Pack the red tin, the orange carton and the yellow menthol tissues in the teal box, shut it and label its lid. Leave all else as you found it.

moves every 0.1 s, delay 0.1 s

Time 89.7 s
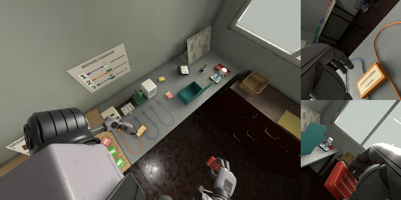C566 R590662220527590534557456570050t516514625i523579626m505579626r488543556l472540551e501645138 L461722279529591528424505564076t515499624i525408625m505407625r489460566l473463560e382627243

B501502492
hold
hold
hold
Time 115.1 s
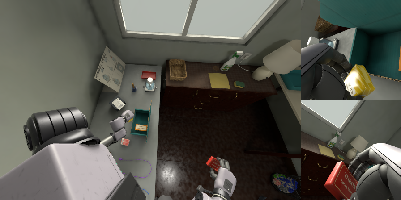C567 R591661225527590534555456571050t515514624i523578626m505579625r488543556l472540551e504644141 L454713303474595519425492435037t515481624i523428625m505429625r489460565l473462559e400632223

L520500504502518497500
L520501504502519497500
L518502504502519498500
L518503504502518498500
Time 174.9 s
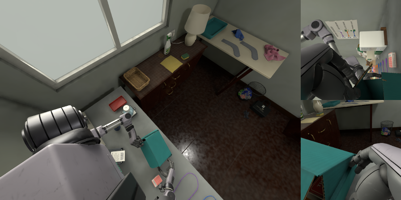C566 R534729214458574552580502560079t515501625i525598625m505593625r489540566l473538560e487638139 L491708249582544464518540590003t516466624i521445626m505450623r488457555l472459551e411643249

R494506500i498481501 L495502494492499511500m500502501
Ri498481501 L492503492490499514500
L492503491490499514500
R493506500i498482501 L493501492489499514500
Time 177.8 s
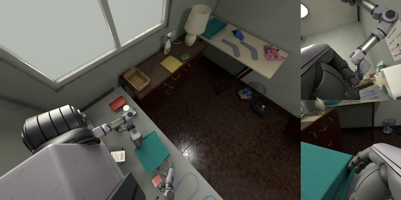C566 R532728214456574550579505562076t515501625i525591626m505593625r489540566l473538560e486638139 L483706243530551419451581532002t515464623i521449624m505446625r488457555l472459551e418646253

R500492500t500501500i500501499m500498500 L497506500503501497500t502495499l500501501
R506482499t500504500i500499499m500495500 L498507500504501496500t501495499r500501502
R511474498i500498499m500495500 L498508500504500496500t500494498i500499500r500501502l500501502
R514472501500498501500t500504500i500495500m500495500 L497508499503500497500r500501502
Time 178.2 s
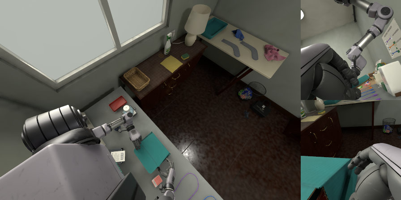C566 R533723214456575550579506562071t515504625i524591625m505589625r489540566l473538560e484636139 L482708243533552421456582536005t516467624i521448625m505445626r488458557l472460552e418647253

R513476506502496501500t500504500i499495500m500495500 L496508500503501497500t500494498
R511483517504491502500t500504500i499495500m500495500 L496508501504501497500t500496499i500501500m500504498r500500501l500500501
R507491527506486503500t499504500i500495500m500495500 L496508501504500497500r500500501
R506496534507484504500t499504500i500495500m500495500 L497506501503500498500l500501501
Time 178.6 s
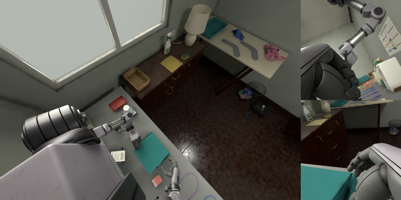C566 R538714219450572548573505569060t515508625i524584625m505583625r489540566l473538560e487637137 L480712242535554423460582540006t516467624i521447625m505444626r488458559l472461553e419647254

R505497534507483504500t500504500i500495500m500495500 L498504501502500498500
R505497534507483504500t500504500i500495500m500495500 L499502500r500500501
R505497534507482504500t500504500i500495500m500495500 L499501500
R505497535507482504500t500504500i500495500m500495500
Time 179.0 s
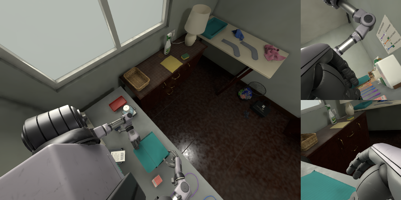C566 R539712232435564540554502584049t515513625i523578625m505577625r489540566l473538560e498645147 L480713242537555425462583541006t515467624i521448625m505444626r488458560l473462554e419647254

R505497534507483504500t500504500i500495500m500495500
R505498535507483504500t500504500i500495500m500495500
R504499532506484504500t500505500i500495500m500495500
R500503525504489502500t500505500i500495500m500495500
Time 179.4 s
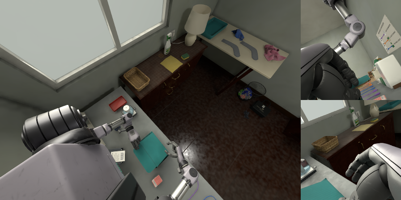C566 R540711246423556528531495595038t515518625i523571625m505570625r489540566l473538560e511651163 L480713242537555425462583541006t515467624i521448625m505444626r488458560l473462554e419647254

R495508516502494501500t500505500i500495500m500495500
R491513509501497501500t500505500i500495500m500495500
R491514506t500505500i500495500m500495500
R490514505t500505500i500495500m500495500
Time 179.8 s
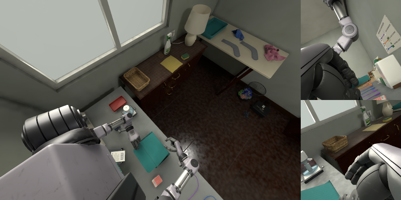C566 R537715252419554523523493597025t515524625i522565625m505564625r489540566l473538560e518652174 L480713243537555425462583541006t515467624i521448625m505444626r488458560l473462554e419647254

R490514504t500506500i500495500m500495500
R494509502t500506500i500495500m500495500
R498504501t500505500i500495500
Rt500505500
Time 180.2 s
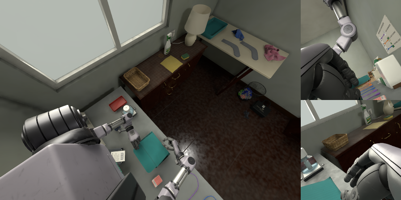C566 R534719254419554523523493597012t515531625i521559625m505557626r489540566l473538560e517652177 L480713243537555425462583541006t515467624i521448625m505444626r488458560l473462554e419647254

Rt500506500
R499501499t500503499i500498499m500498499 Lt501493498i500501499l500500501
R497505496t500502500i500498500m500498500 Lt502489497i500503499m500506498r500500499l500499500
R494510493500501500500t500504500i500496500m500495500 Lt502488496i500504498m500507497r500500498l500499498
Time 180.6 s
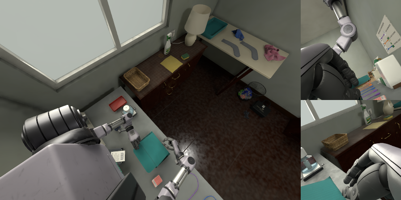C566 R534720254419554523523493597004t515537624i521555625m505555625r489540566l473538560e517652177 L480713243537555425462583541005t515467624i521448624m505444626r488458560l473462555e419647254

R494513493i500496500 Li500503499r500499497
R496512495t500505500i500496500 Ll500499498
R499509498t500503499m500498499 Lr500499498l500499498
R499507498t501508497i500495498m500496498r500500498l500500498
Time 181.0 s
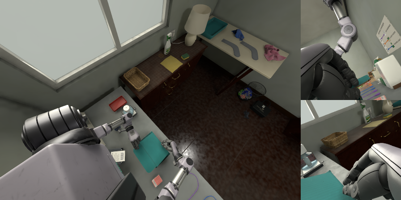C566 R532724251419554524524493597000t515540625i521552626m505551625r489540566l473538560e518652176 L480713243537554425462583541004t515466624i521449624m505444626r488457557l472460552e419647254

R498507498t501512495i499493497m500494497r500500497l500500497
R499506499t500505499i500497499m500498500r500500497
R499505499r500500497l500500498
R498506498t500505499i500496499l500501498
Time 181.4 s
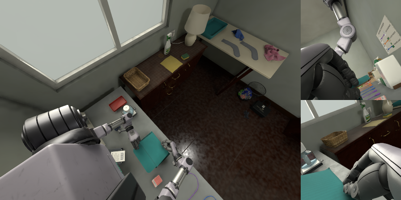C566 R532726251419554524524492597000t516543624i521552626m505550625r489540563l473538557e519652177 L480713243537554425462583541004t515466624i521449624m505444626r488457556l472460551e419647254

Rt499506498i500494498m500497498r500501498 L500498500502501499500
Rt499505498l500501498 L501495500503501497500
R497504499r500501499 L503490502501500500500
L505486503497500505500
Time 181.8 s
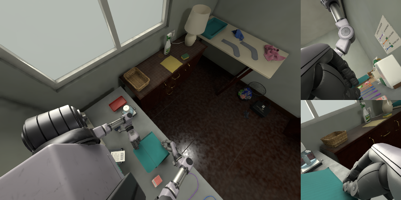C566 R532727251419554524524492597000t517544624i521554626m505550625r488541560l473539554e520652177 L480712243537555425465583543004t516466624i521449624m505445626r488457556l472460551e418647254

R498503499 L507483505495500508500
R499503499 L508483505494500508500
R499503500t498505498 L508483506494500507500
R499502500t499506498i499492497m500497499r500500499l500500499 L509483507495500506500
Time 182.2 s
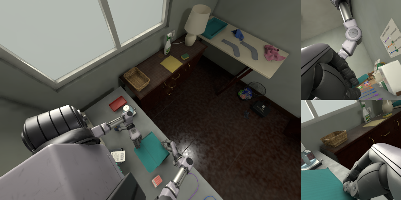C566 R532727251419554524524492597000t517545623i521554626m505549624r488541560l473539554e520652177 L483705245532553421456582537004t516466624i521449624m505446626r488457556l472460551e416646254

R499501500t499507498r500501498l500501499 L509485507496500505500
R499501500t500508497i499491497m500496498r500501498l500501498 L509487507497499504500
R500501500m500497498r500501498 L509489507498499503500
Rt500507497 L508491506498500502500
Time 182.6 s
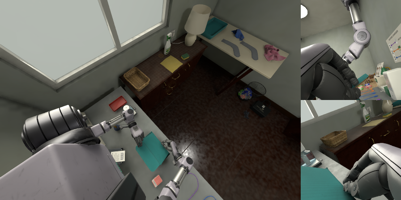C566 R533727252419554524524493597000t516545623i521554626m505548624r488542558l472540552e520652178 L486698248529550419451581533004t516466624i521448624m505446625r488457556l472460551e416646256

Rr500500499 L506494505m500504499
R500501500t500505498i499493497m500499499r500501498l500501499 L504497503
Rt499501499i500496498m500501500r500499500l500501500
Rr500499502l500499501
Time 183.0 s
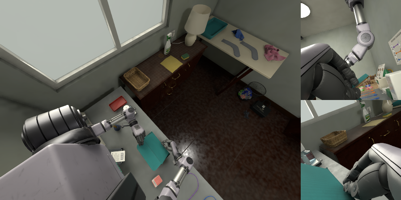C566 R533727252419554524524493597000t516544623i521553626m505548624r488543556l472540551e521652178 L488696250528549418450581531004t516466624i521448624m505447626r488457556l472460551e416646257

Rr500499503l500498502
Rt499501500i500496499r500499503l500499502
R500500499l500500502 Lt500486495i500505498m500505497
R499496498 Lt501479493i499508497m500508496
